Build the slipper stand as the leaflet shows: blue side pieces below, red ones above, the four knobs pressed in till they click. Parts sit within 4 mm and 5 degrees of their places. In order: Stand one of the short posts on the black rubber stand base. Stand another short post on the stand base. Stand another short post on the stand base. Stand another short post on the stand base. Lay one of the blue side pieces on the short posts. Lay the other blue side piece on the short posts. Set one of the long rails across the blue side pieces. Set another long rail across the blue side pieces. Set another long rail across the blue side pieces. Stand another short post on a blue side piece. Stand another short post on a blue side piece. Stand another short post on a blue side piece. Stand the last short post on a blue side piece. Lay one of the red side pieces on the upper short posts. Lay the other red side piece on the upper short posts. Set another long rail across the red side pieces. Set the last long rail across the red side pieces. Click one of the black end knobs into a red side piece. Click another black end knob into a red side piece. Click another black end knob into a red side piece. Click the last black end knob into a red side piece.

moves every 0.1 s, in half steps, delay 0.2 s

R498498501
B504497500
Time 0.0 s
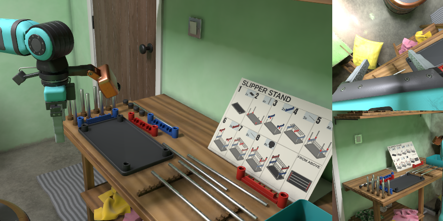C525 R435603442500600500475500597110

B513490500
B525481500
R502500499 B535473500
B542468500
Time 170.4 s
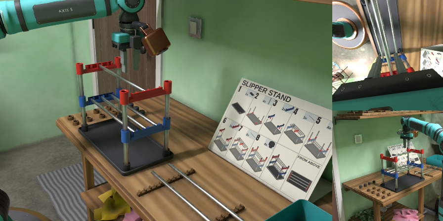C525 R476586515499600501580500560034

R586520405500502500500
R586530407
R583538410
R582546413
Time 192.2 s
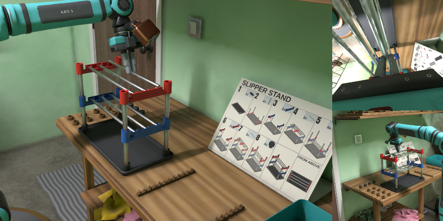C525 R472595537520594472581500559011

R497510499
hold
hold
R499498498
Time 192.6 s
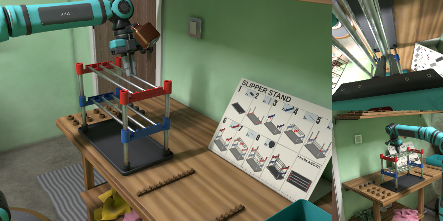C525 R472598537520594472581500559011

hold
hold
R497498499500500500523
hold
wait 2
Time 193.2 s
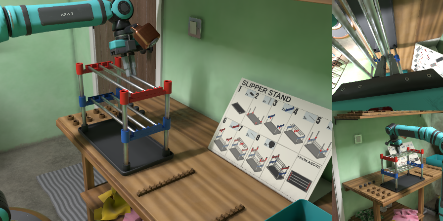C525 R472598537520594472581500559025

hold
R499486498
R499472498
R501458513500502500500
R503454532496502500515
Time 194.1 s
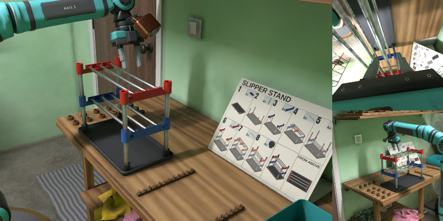C525 R473590545520593469582502558049

R514538616485506500500
R513550612486504497500
R510562605488502497500
R507572597490500496500
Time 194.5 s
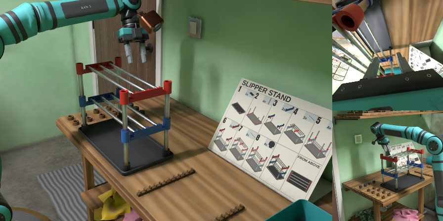C525 R476594567519589459584507553049

R502584586491498495500
R500594576493498494500
R497604564494496492500
R496612552496494491500
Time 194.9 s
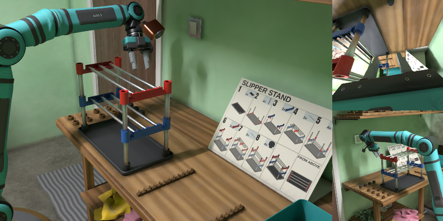C525 R477609585521585452584509553049

R495618539499494492500
R495620528501494491500
R497612519503494492500
R497598512506494493500
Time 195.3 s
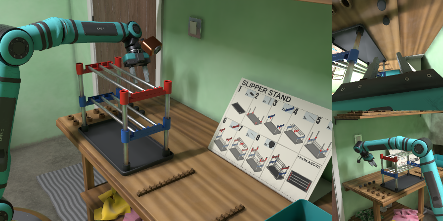C525 R477630594527583451583506555049

R495572504505494496500
R498548501505496496500
R499524498
hold
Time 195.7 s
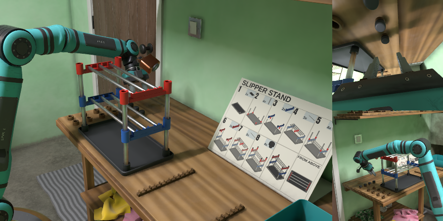C525 R476647597532582453581501558049

hold
hold
hold
R497510499
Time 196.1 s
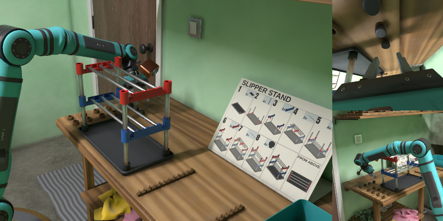C525 R477650597533582454581500559049

R498524501
R498542501497500499500
R499550498
R499544498
R499530498
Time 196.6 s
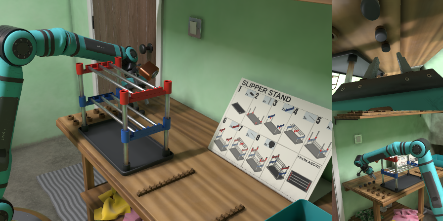C525 R476655597533582453581500559049

R498514496
hold
hold
R499496498500500500460
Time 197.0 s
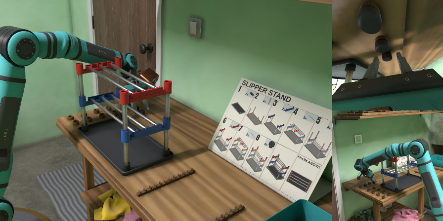C525 R477661597534582453581500559049

R499496498500500500460
R499498498500500500460
R497498499502500499475
hold
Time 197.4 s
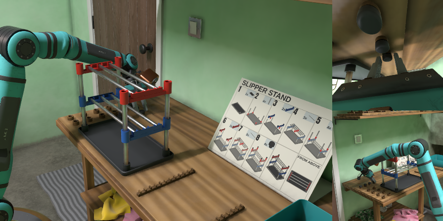C525 R477661597534582453581500559025

hold
hold
R499482498
R501464497
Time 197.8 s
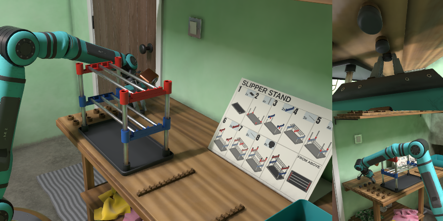C525 R476661597534582453581500559025

R503430492
R509404485500500500500
R519386472
R530384457
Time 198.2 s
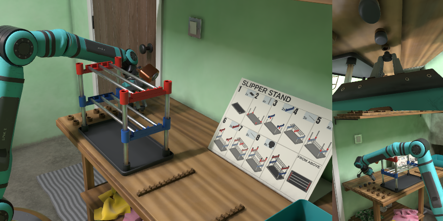C525 R477651596534582454581500559025

R536388441498500501500
R541394433498502501500
R541400424
R543406417
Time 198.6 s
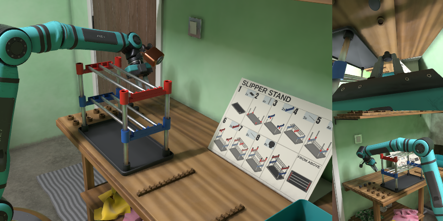C525 R484630587533582453581501559025

R541412408
R540416405
R538420399
R535424398
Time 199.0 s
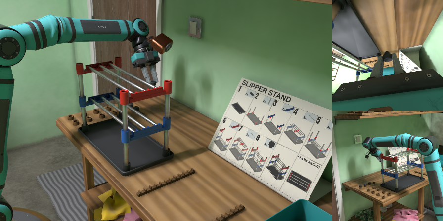C525 R492614571532582453581501558025

R533428395
R530430392
R527434389
R523436386
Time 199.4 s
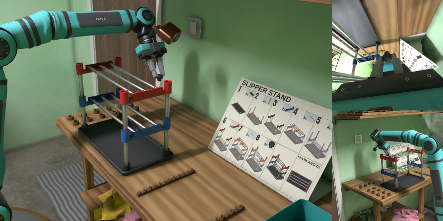C525 R498601552532582453581501558025

R522440384
R519444381
R514450381500498500500
R512456384
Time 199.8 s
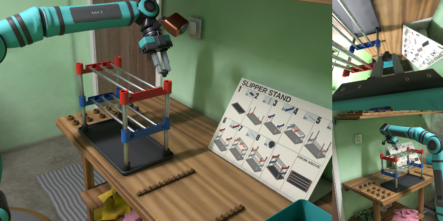C525 R503590531532582453581501558025

R506466397
R506478417
R501494447499500498500
R499506472
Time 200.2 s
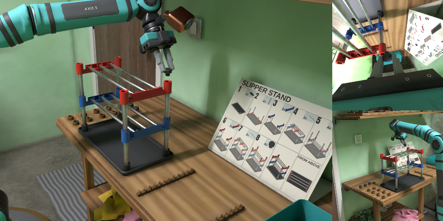C525 R505584512533583454581501559025

R498508490
hold
hold
hold
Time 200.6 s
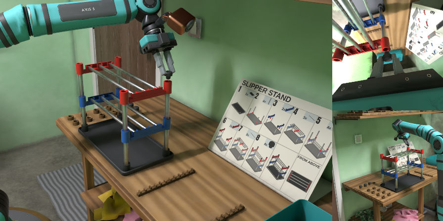C525 R505585509533582454581501559025

R498500501
R496504502
R496510502
R497512499
R497512499
R497510499
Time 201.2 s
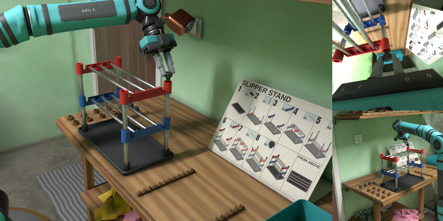C525 R505587509533582454581501559025

R497510499
R497510499
R499510498
R499510498
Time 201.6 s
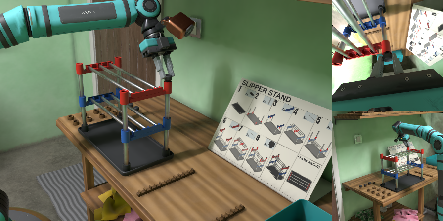C525 R504589509533582454581501559025

R498512496
R500516496
R501518497
hold
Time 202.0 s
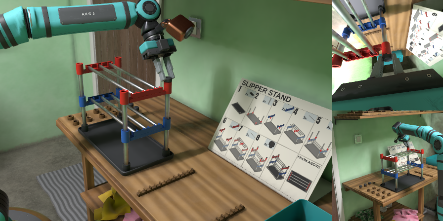C525 R504590509534582453581500559025

R501516497
hold
hold
R501514497
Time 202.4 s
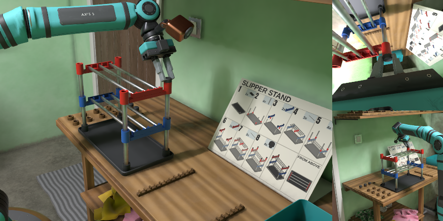C525 R504591509534581453581500559025

R501508497
R501500497503500501525
hold
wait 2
R496492500
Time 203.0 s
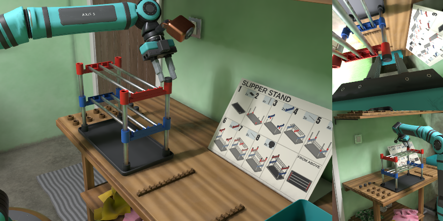C525 R505591508533582454581500559050

R497482499
R498470501500498500500
R495466513501496502500
R493472534504494505500
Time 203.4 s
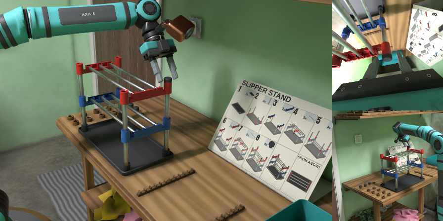C525 R505589508534582454581500559050

R489488566506494508500
R485504593507494510500
R483520614507492510500
R478528618507492510500
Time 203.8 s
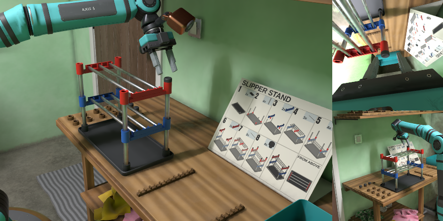C525 R504586516532584457579501562050

R477536619507490510500
R477540619507490510500
R476544617507490510500
R475546615507490510500
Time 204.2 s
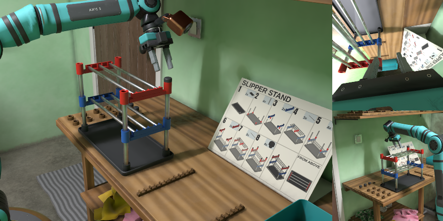C525 R500591538529588462575504566050

R472550612506488508500
R466554610506486508500
R463558607505486507500
R461560603505484507500
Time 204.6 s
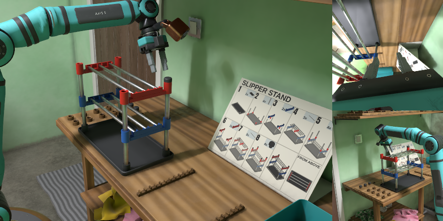C525 R496600559526590466570506571050

R460562600504484505500
R456566597504482505500
R452570592506482504500
R448570587506482504500
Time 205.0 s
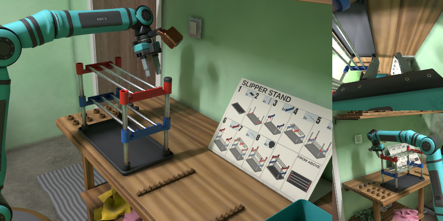C525 R489612579526592470562507578050

R445576580506482504500
R445580576505480502500
R446588567507480501500
R449592559509482501500
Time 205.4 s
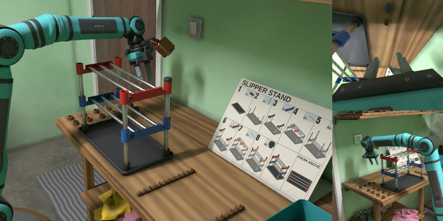C525 R480626595527593476553507585050

R457590542511486500500
R469580529511488500500
R481560512508492499500
R492538506
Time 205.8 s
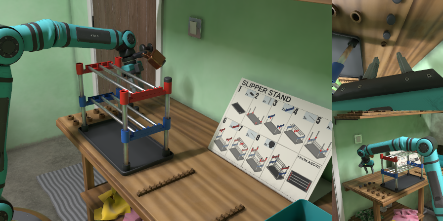C525 R471643605529594483543503590050

R496518502
R497506499
hold
hold
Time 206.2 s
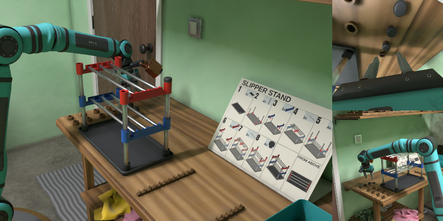C525 R470650607530594486541500591050

hold
R499510498
R497524499
R497542499501498497500
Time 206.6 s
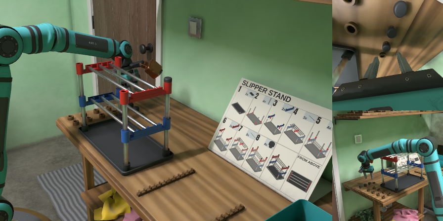C525 R469650607530594486541500591050

R497550499
R497542499
R497528499
R497512497
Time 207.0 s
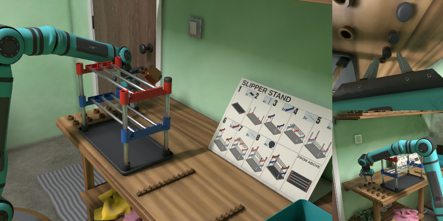C525 R469659607531594487540500592050

hold
hold
R499496498500500500460
R499496498500500500460
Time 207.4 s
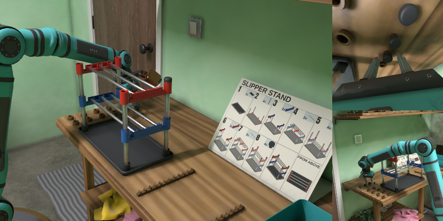C525 R469661607531594487540499592050

R499498498500500500460
R499498498500500500475
hold
hold
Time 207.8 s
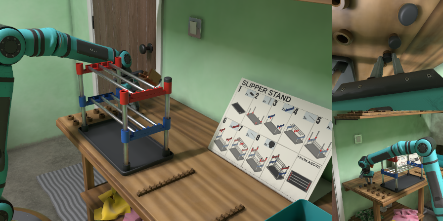C525 R469661607531594487540500592024

R499482498
R499464498
R497430497
R495402498500496500500
R490380498499492498500
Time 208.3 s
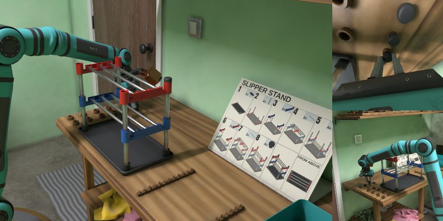C525 R469656607531594487540500592024

R485374496497488499500
R477372492497484499500
R473372488497480499500
R471372482498478496500
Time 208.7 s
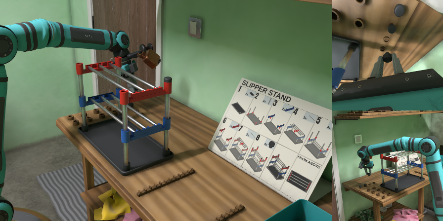C525 R467633607532594488533501594024

R467374475498476496500
R464378467499474498500
R465380458501470497500
R467386447502470499500
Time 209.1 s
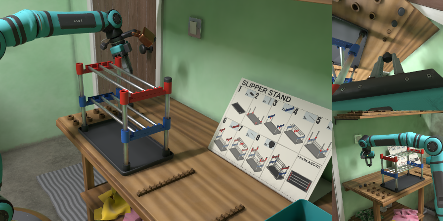C525 R461611603536593492518501598024

R468392435504470498500
R474404424503474501500
R481416415503476503500
R490442415502482506500
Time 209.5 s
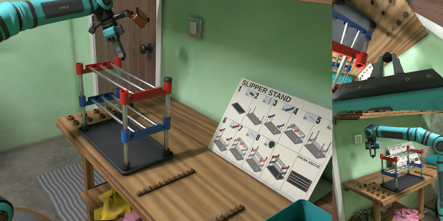C525 R455591592537593500499500600024

R496468424500486504500
R500494448
R501508471496498502500
hold
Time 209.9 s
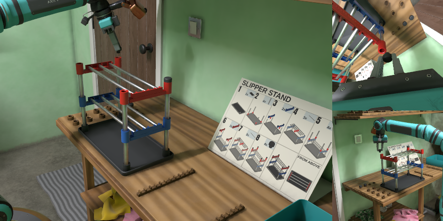C525 R454584579534594505490499599024

hold
R499500498
hold
hold
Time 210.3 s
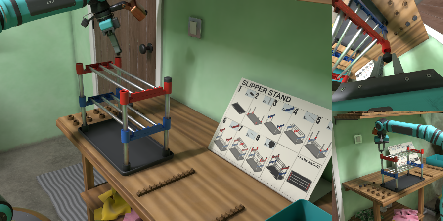C525 R455585578534594503490500599024

R497500497
R496504495
R496508495502500499500
R497510497
R497510499
R497510499
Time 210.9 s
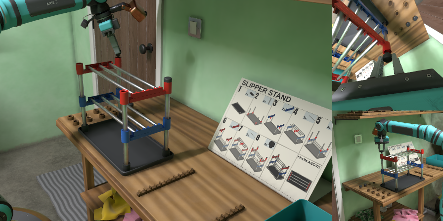C525 R454587577534594504490500599024

R499510498
R498510496
R498512496
R499510498
